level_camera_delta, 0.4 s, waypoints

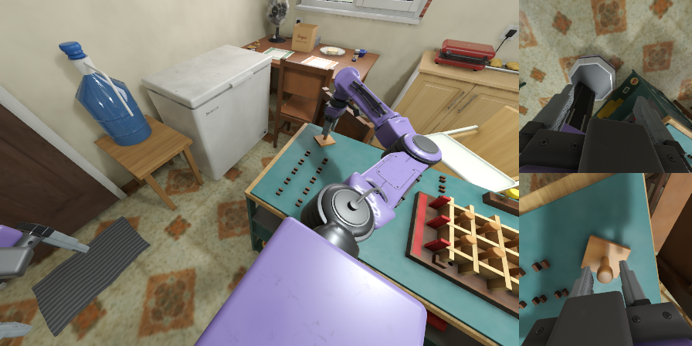R 306 484 627, 0 100 0, 69 0 72, 42. L -321 309 32, 0 100 0, 16 0 99, 94. Base. Head -52 52. Camera 559, 0 78 62, 100 0 0

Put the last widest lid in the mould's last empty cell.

R500503500500501500460 L500500500
